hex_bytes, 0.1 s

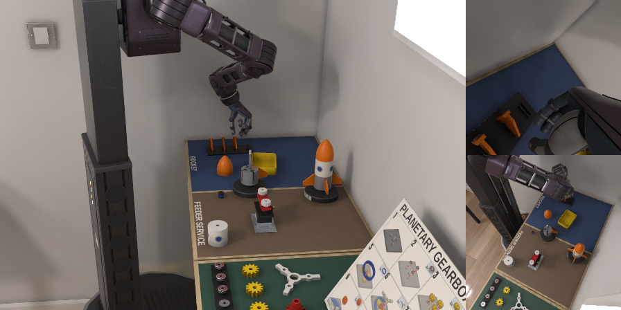R 25 795 1823, -18 97 -15, 95 21 22, 14, tips 13 26 104, 20 53 105, 6 53 105, -9 34 56, -18 32 50. Base. Camera 873, 0 44 90, 100 -1 0

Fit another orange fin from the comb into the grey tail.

82C7FD8157BC851838D36800800800800800800800800800800800800800800800800800800
